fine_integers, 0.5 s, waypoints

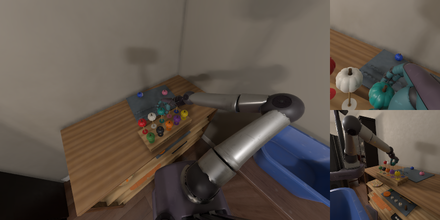R 501 96 167, -9 39 -92, 84 53 14, 48, tips 16 15 124, 24 78 126, 6 76 125, -10 42 56, -22 42 51. Base. Head -8 50. Camera 17 142 760, 63 -9 -77, -14 -99 0
50101,9577,16727,-13394,-25038,-4413,4761,1572,1457,12423,2398,7831,12555,646,7604,12490,-1012,4233,5608,-2188,4156,5062,0,0,0,-1420,8765

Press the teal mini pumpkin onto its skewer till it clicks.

50052,9603,16527,-13393,-25019,-4369,6910,1572,96,12439,2389,9166,12562,649,9141,12503,-1012,4233,5908,-2188,4056,5462,3,-4,0,-1419,8763
